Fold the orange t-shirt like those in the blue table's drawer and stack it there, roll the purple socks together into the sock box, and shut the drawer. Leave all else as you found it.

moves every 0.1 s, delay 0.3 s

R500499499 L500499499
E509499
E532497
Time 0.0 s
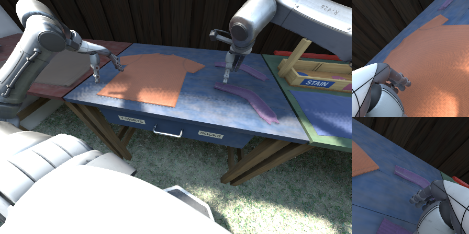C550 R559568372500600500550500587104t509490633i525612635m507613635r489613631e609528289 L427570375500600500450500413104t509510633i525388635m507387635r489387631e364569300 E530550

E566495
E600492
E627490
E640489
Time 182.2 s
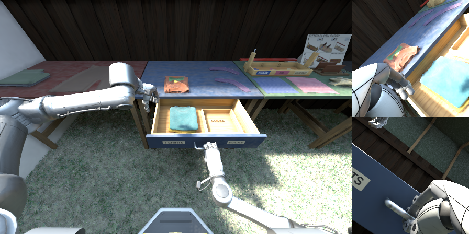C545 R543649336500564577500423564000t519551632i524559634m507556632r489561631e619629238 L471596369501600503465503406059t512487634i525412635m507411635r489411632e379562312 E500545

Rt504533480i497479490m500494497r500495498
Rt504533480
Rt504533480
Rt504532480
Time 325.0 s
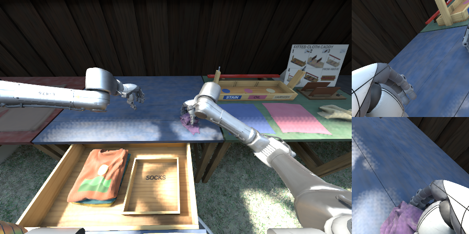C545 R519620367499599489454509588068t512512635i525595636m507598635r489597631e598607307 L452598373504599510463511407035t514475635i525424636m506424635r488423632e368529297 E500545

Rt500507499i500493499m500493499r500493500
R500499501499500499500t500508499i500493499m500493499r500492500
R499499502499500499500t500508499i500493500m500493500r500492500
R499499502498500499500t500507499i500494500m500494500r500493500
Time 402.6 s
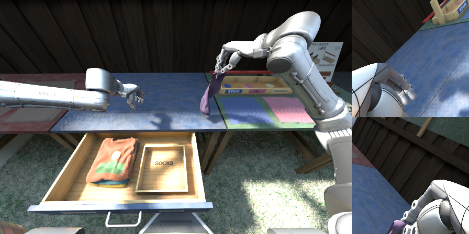C545 R548553375476592530453462579000t517540635i526553635m509556637r489551631e629573302 L452598373504599510463511407035t514475635i525424636m506424635r488423632e368529297 E500545

R501502498500506499500t504534485
R496505500t504534485
R492508502t504534485
R489510503t504534485
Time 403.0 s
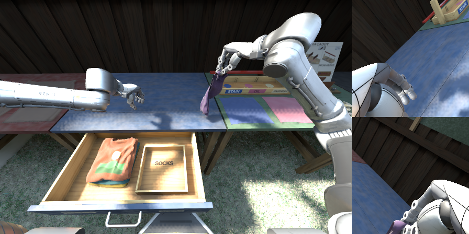C545 R550554375478592532461462584000t517540635i526553635m509556637r489551631e629573302 L452598373504599510463511407035t514475635i525424636m506424635r488423632e368529297 E500545

R488511503t504534485
R485513504500498500500t504534485
R481516505500495500500t504534485
R479517506500494501500t504534485
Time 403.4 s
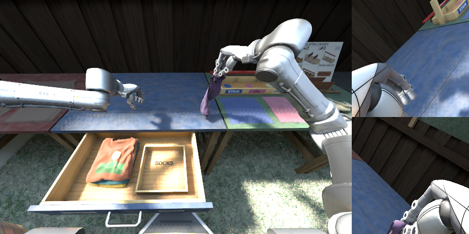C545 R547557376480593532463463585000t517540635i526553635m509556637r489551631e627575304 L452598373504599510463511407035t514475635i525424636m506424635r488423632e368529297 E500545

R479518507500493501500t504534485
R480518509500490500500t504534485
R480519511500487499500t504534485
R481518512499486500500t504534485
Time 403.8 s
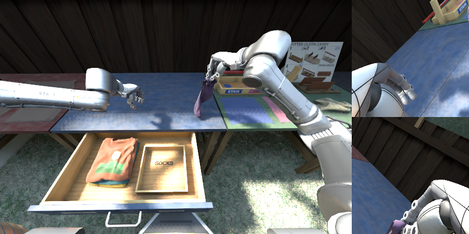C545 R539563378478593531458463583000t517540635i526553635m509556637r489551631e623579306 L452598373504599510463511407035t514475635i525424636m506424635r488423632e368529297 E500545

R482519512499485500500t504534485
R483519512500484500500t504534485
R483519513500483500500t504534485
R483519514500483500500t504534485
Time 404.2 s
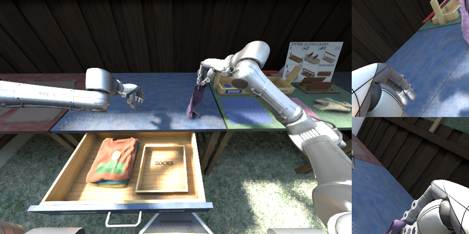C545 R532571382475593527447464577000t517540635i526553635m509556637r489551631e618583309 L452598373504599510463511407035t514475635i525424636m506424635r488423632e368529297 E500545

R484519514500483499500t504534485
R484520512499483499500t504534485
R485519511499483498500t504534485
R486519511499483498500t504534485
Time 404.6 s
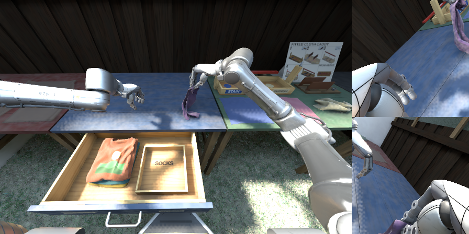C545 R524579387470594519430465563000t517540635i526553635m509556637r489551631e614583312 L452598373504599510464511407035t514475635i525424636m506424635r488423632e368529297 E500545

R487516510500485498500t504534485
R492509505500491499500t504534484
R498502501t504534484
Rt504534485
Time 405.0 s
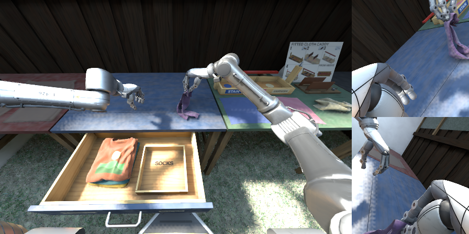C545 R517589393469595509415468542000t517540635i526553635m509556637r489551631e606582317 L452598373504599510464511407035t514475635i525424636m506424635r488423632e368529297 E500545

Rt504534485
Rt504534485
R500499499t504534484
Rt504534484
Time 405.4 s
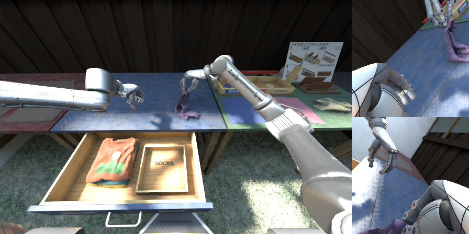C545 R515592395469595506411469535000t517540635i526553635m509555637r489551631e603581319 L452598373504599510463511408035t514475635i525424636m506424635r488423632e368529297 E500545

R495500501500498500500t504534485
R488501506500495500500t504534485
R482503509500493500500t504534485
R480503510500493500500t504534485
R479504510500493500500t504534484
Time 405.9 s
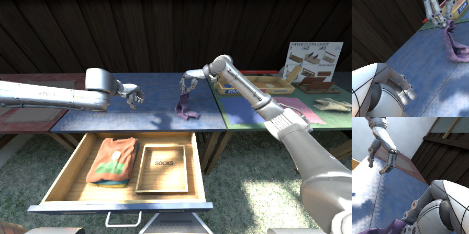C545 R513592395469595506411469533000t517540635i526553635m509555637r489551631e602581320 L452598373504599510463511408035t514475635i525424636m506424635r488423632e367529297 E500545

R477505510500494499500t504534484
R475506510500494498500t504534484
R475506510500494497500t504534485
R477506508500495497500t504534485
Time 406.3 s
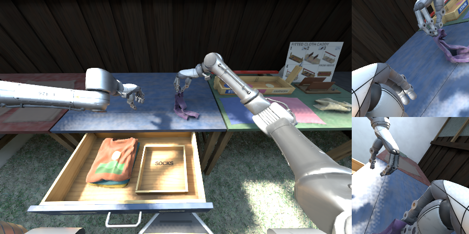C545 R505594400469595502408469524000t517540635i526553635m509555637r489551631e592579325 L452598373504599510464511407035t514475635i525424636m506424635r488423632e368529297 E500545

R480505506501497498500t504534485
R483505504501497498500t504534484
R484505504t504534484
R484504504500498499500t504534484
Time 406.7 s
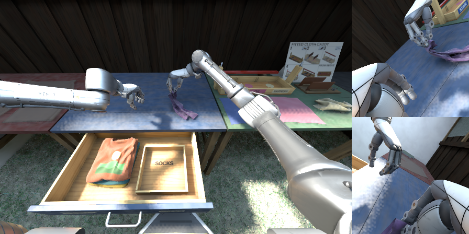C545 R495597404472596498405473517000t517540635i526553635m509555637r489551631e579575330 L452598373504599510464511407035t514475635i525424636m506424635r488423632e368529297 E500545

R484504503500498499500t504534485
R488502502501498499500t504534485
R495501500501499499500t504534485
Rt504534484
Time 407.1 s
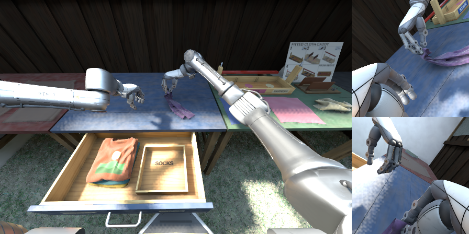C545 R488600406474597497404475513000t517540635i526553635m509555637r489551631e570572332 L452598373504599510464511407035t514475635i525424636m506424635r488423632e368529297 E500545

Rt504534484
Rt504534484
Rt504534484
R501500499500501500500t504534485
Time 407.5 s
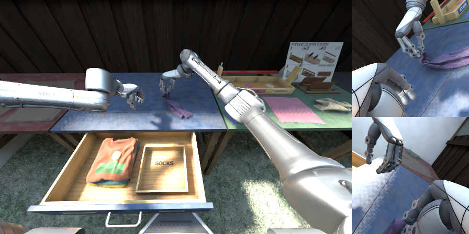C545 R485600407475597498404476512000t517540635i526553635m509555637r489551631e565571333 L452598373504599510464511407035t514475635i525424636m506424635r488423632e368529297 E500545

R501503498500507500500t504534485
R502507497500512500500t504534485
R502509496500514500500t504534484
R501508497500513501500t504534484
R501505497500508501500t504534484
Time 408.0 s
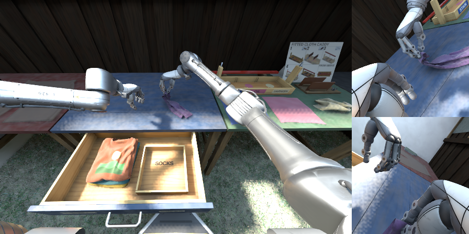C545 R486601407476597499405476518000t517540635i526553635m509555637r489551631e567572333 L452598373504599510464511407035t514475635i525424636m506424635r488423632e368529297 E500545

Rt504534484
R501499499501500500500t504534485
Rt504534485
Rt504534485 B501501500
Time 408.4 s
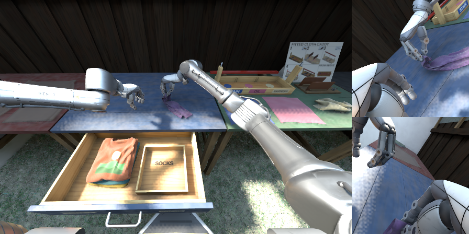C545 R486604406475597502408476532000t517540635i526553635m509555637r489551631e573579330 L452598373504599510463511408035t514475635i525424636m506424635r488423632e368529297 E500545

Rt504534484 B507509500
Rt504534484 B517520501
Rt504534484 B525530501
Rt504534485 B527532501
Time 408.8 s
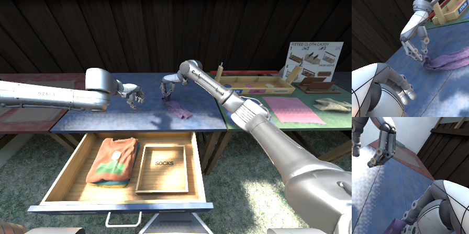C545 R486605407475597503408476532000t517540635i526553635m509555637r489551631e573579330 L452598373504599510464511407035t514475635i525424636m506424635r488423632e368529297 E500545

Rt504534485 B522526501
R502496496500500500500t504534485 B512513501
Rt504534484
Rt504534484
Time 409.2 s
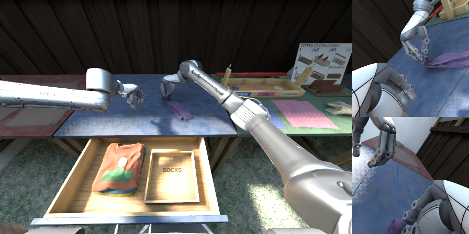C545 R486605406475597503408476532000t517540635i526553635m509555637r489551631e575579328 L452599373504599509464510407035t514475635i525424636m506424635r488423632e370529295 E500545

Rt504534484
Rt504534485
Rt504534485
Rt504534485
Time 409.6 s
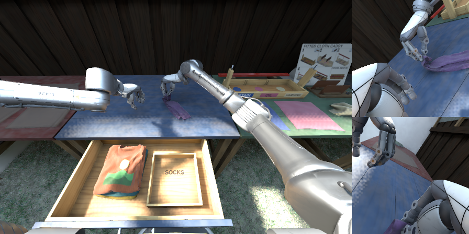C545 R486604406475597503408475532000t517540635i526553635m509555637r489551631e573579331 L452597373504599510463511408035t514475635i525424636m506424635r488423632e367529298 E500545

Rt504534484
Rt504534484
Rt504534484
Rt504534485
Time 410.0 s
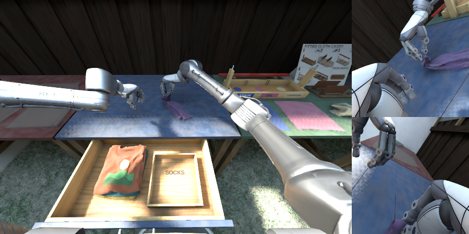C545 R486605406475597503408476532000t517540635i526553635m509555637r489551631e573579330 L452598373504599510464510407035t514475635i525424636m506424635r488423632e368529297 E500545

R500500499501501502500t504534485
R501503499502502505500t504534485
R501506499503504508500t504534484
R501507499503504509500t504534484
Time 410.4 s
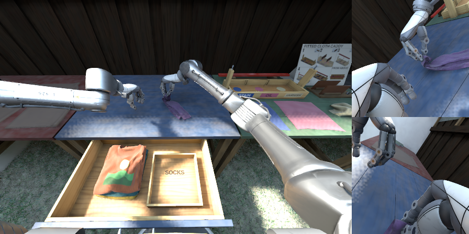C545 R486605406475597503408476532000t517540635i526553635m509555637r489551631e573579330 L452598373504599510464511407035t514475635i525424636m506424635r488423632e368529297 E500545

R501507499504504509500t504534485
R501507498504504509500t504534485
R502507498504505510500t504534485
R502506498504504510500t504534485
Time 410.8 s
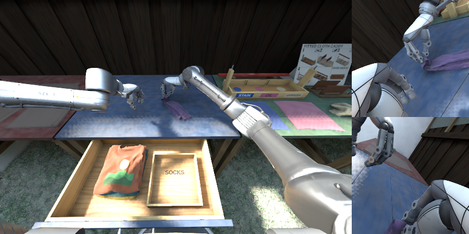C545 R485607407467594507413466535000t517540635i526553635m509556637r489551631e576585327 L452598373504599510463511408035t514475635i525424636m506424635r488423632e368529297 E500545

R503506497505504511500t504534485
R504507496506505514500t504534485
R505508494507506516500t504534485
R506508493508506516500t504534485
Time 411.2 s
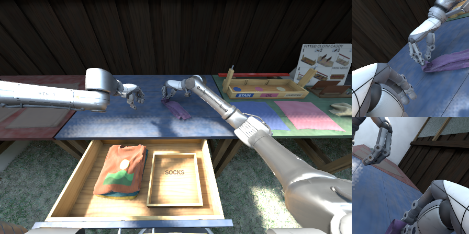C545 R485610407454587516421452538000t517540635i526553636m509556637r489551631e579594322 L452598373504599510463511408035t514475635i525424636m506424635r488423632e368529297 E500545

R507506493507505513500t504534485
R507505494504505508500t504534485
R506503495502504504500t504534485
R505502495501504502500t504534485
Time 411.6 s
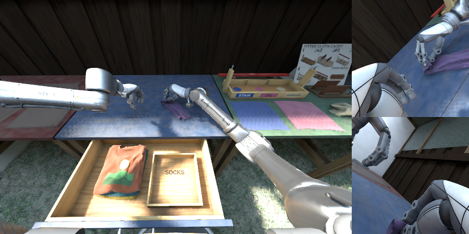C545 R486612406439574528436433538000t517540635i526553636m509556637r489551631e582607313 L452598373504599510463511408035t514475635i525424636m506424635r488423632e368529297 E500545

R506502494501503501500t504534485
R506503494500503500500t504534485
R507503494500503500500t504534485
R506503495t504534485
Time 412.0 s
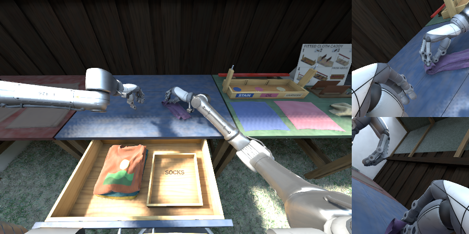C545 R489614404437569534443428539000t517540635i526554636m509556637r489551631e583614307 L452598373504599510464511407035t514475635i525424636m506424635r488423632e368529297 E500545

R506503495500502500500t504534485
Rt504534484
Rt504534484
Rt504534484
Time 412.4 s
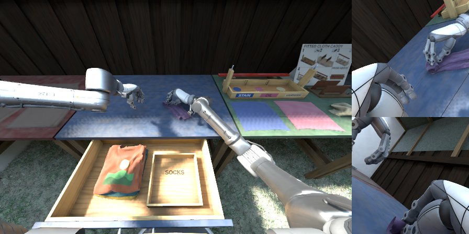C545 R491615402438569536444428541000t517540635i526554636m509556638r489551631e584618304 L452598373504599510463511407035t514475635i525424636m506424635r488423632e368529297 E500545

Rt504534485
Rt504534485
Rt504534485
Rt504534484
Rt504534484
Rt504534484
Rt504534485
Rt504534485
Rt504534485
Rt504534484
Rt504532486i494483492m496487493r500501500
R502500499499500498500t502520492i497492496m497494495r500505500
R503502498498500497500t500505497i498504499m498503497r500508500
R503502497498499496500t500498499i500511501m500507498r500511500
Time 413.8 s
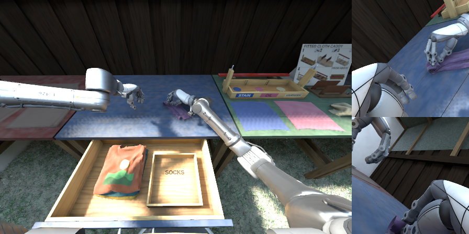C545 R491616402438570537444428542000t517540635i526554636m509556638r489551631e584619303 L452598373504599510463511407035t514475635i525424636m506424635r488423632e368529297 E500545

R502501497497500495500t500501500i498503499m500501499r500504500
R502498498495500493500t500498501i498503500m500502500r500504500
R501497498494500491500t499495501i499504499m500504500r500505500
R502497499493500490500t499491500i500508500m500510500r500509500
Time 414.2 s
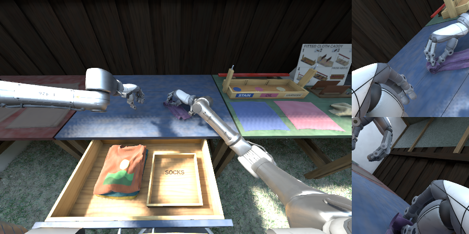C545 R492617401441573535441431543002t517542634i526559636m507560635r489559631e584618303 L452598373504599510464511407035t514475635i525424636m506424635r488423632e368529297 E500545

R502498498493500490500m500508500
R502498498493500490500
R501497498494500490500t500499500i500500501m500499500r499500500
R502497498494500490500t500497500i500503500m500502500r500503500
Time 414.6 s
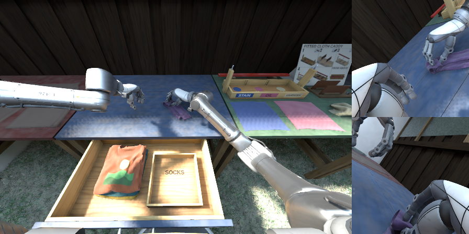C545 R493617401451583527433444549016t516535635i525567635m507567635r489567631e584615307 L452598373504599510464511407035t514475635i525424636m506424635r488423632e368529297 E500545

R502497498494500491500t499494500i500506500m500505500r500506500
R502497498494501492500t499494500i500507499m500507500r500507500
R502498498494501492500
R502498498494500492500i500502500
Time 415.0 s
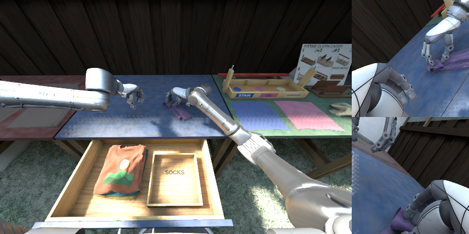C545 R494617400464591519426459554023t515531634i525570636m507570635r489570631e584609312 L452598373504599510464511407035t514475635i525424636m506424635r488423632e368529297 E500545

R502498498494500491500t500499500r500501500
R501496498494500491500t499496500i500503500m500503500r500503500
R501496498494500490500
R501496498493501490500
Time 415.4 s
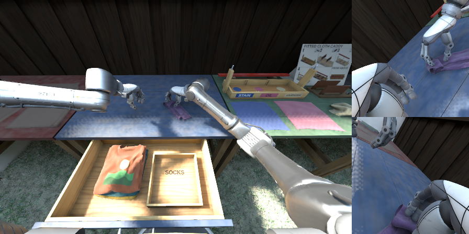C545 R495617399474596511423473557034t515526634i525576635m507576636r488576631e583603316 L452598373504599510464511407035t514475635i525424636m506424635r488423632e368529297 E500545

R501496499494501492500t500499500
hold
R501499499
hold
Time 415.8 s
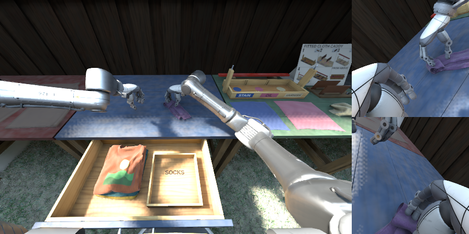C545 R496616398488599502421489560040t514523634i525579635m507579636r488579631e580596321 L452598373504599510464511407035t514475635i525424636m506424635r488423632e368529297 E500545

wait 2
R500499499498500497500
R501499498496501495500
R502498496496504495500
R504498494497505496500
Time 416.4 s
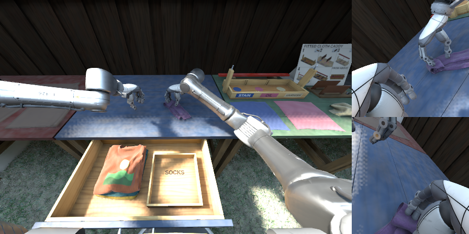C545 R496616398490599501420492560040t514523634i525579635m507579636r488579631e579594323 L452598373504599510463511408035t514475635i525424636m506424635r488423632e368529297 E500545

R505498494498506497500
R505499494498506497500
R505500493498506497500
R505499492498505498500
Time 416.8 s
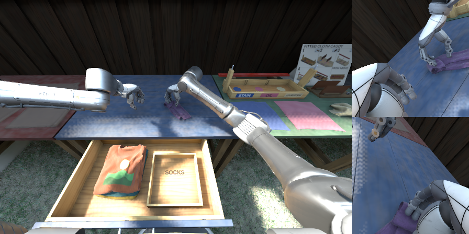C545 R497616397496600496423500564040t514523634i525579635m507579636r488579631e577592324 L452598373504599510464511407035t514475635i525424636m506424635r488423632e368529297 E500545

R505499492498506498500
R505499492498506498500
R505499492498506499500
R505499492499506499500
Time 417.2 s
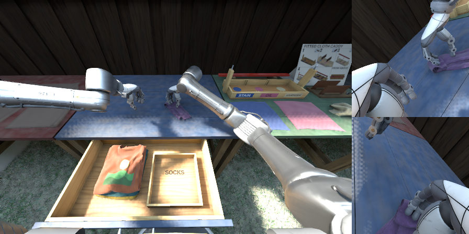C545 R499616395500600493428505570040t514523634i525579635m507579636r488579631e578592324 L452598373504599510463511408035t514475635i525424636m506424635r488423632e368529297 E500545

R505500492499506499500
R504500492499505499500
R504499493499504499500
R503499494499503499500
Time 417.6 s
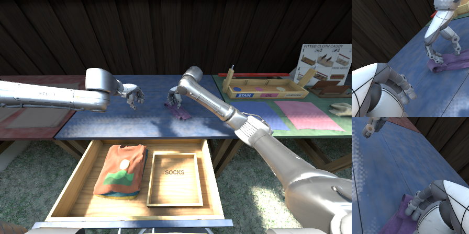C545 R501616392501600491435507576040t514523634i525579635m507579636r488579631e579594323 L452598373504599510463511408035t514475635i525424636m506424635r488423632e368529297 E500545

R503500494499502499500
R503500495499502500500
hold
hold
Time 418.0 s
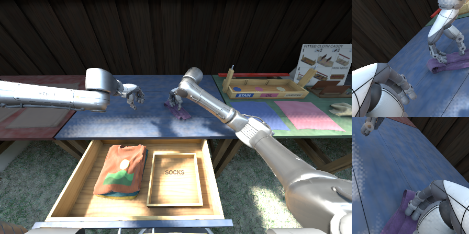C545 R502616389501599489440509580040t514523634i525579635m507579636r488579631e580595322 L452598373504599510463511408035t514475635i525424636m506424635r488423632e368529297 E500545

hold
R499490500500497500500r500501500
R497482503500494499500t500499500i500501500
R493481508499492499500
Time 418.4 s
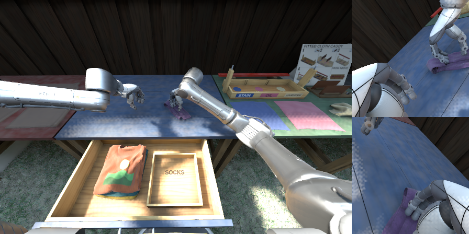C545 R502616388501599488442510581040t514523634i525579635m507579636r488579631e581595322 L452598373504599510464511407035t514475635i525424636m506424635r488423632e368529297 E500545

R489485512498491498500
R488486514498490498500
R487487515498490498500
R485492517498490498500
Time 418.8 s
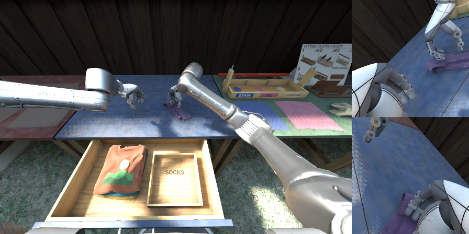C545 R501611390503599488436511576041t514522634i525579635m507579636r488580631e579591324 L452598373504599510464511408035t514475635i525424636m506424635r488423632e368529297 E500545

R481498519498489497500
R479501520498489497500
R480502518498490497500m500501500
R487506512498493496500
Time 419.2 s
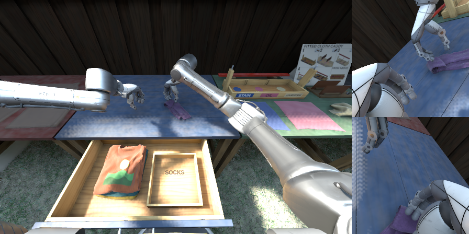C545 R495607396509598485426517566042t514522634i525580635m507579636r488580631e569581330 L452598373504599510464511407035t514475635i525424636m506424635r488423632e368529297 E500545

R494510506497496494500
R497512503497497493500
R497512501497497493500m500499500
R498512500497498494500
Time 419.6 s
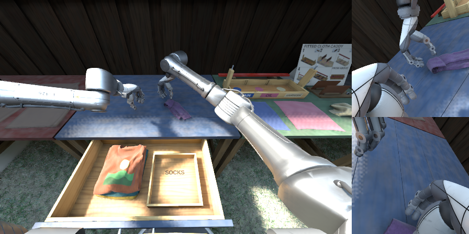C545 R488609404516597482419524554042t514522634i525580635m507580636r488580631e554571333 L452598373504599510464511407035t514475635i525424636m506424635r488423632e368529297 E500545

R499511499497499495500
R500511499498500495500
R500510498498500495500t500502500i500499500m500498500r500498500
R501506498t501506500i500496500m500494500r500495500
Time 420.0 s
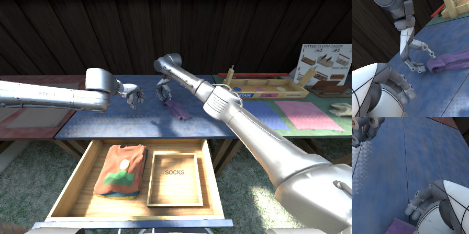C545 R487613405525594478419533549042t514522634i525580635m507580636r488580631e542565333 L452598373504599510464511407035t514475635i525424636m506424635r488423632e368529297 E500545

R502502496499500498500
R505501496t501505500i500496500r500495500
R503499495500500498500t500501500i500499500r500496500
R503500495500499498500t500505499i500497500m500498499r500494500e494490498
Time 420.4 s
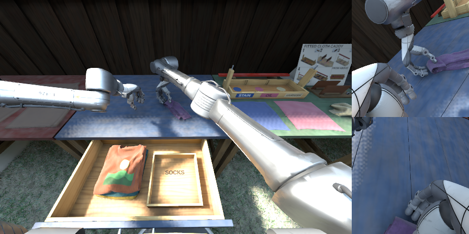C545 R486618405531591474422541547040t514523634i525579635m507578636r488579631e530560330 L452598373504599510464511407035t514475635i525424636m506424635r488423632e368529297 E500545

R503500494t501510498i499495499m500496499e496489501
R506499495499500499500t501512497i499495499e500492500
R505500494t500509498i499495499m500496499r500498500e498497500
R505500495499501499500t500506499r500498500e492499496
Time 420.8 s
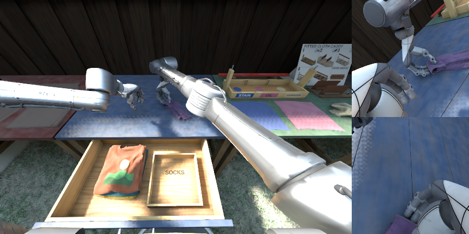C545 R487619405533590473423543547031t515528634i525575635m507573636r488573631e526557329 L452598373504599510463511407035t514475635i525424636m506424635r488423632e368529297 E500545

R503498494t499503500i500497500m500497500r500497500e488499494
R504499494500500499500t499503499e493501498
Rt499503499i500497500m500497500r500497500e506502503
R504498496t500504499i500497500m500497500r500497500e530504510
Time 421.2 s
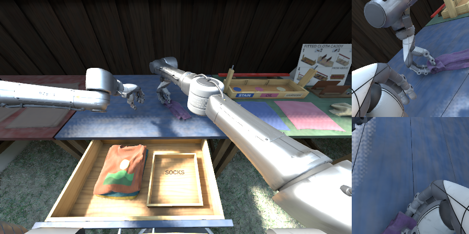C545 R488619405535589472423545546015t517538632i524569634m507569634r488569631e524554329 L452598373504599510463511407035t514475635i525424636m506424635r488423632e368529297 E500545

R505498496501500502500t499504499i500497499e546506515
R506499494502500503500t500504499i500497499
R505497494502501504500t500504499i500497499m499497499r500498500
Rt500504499r500499500
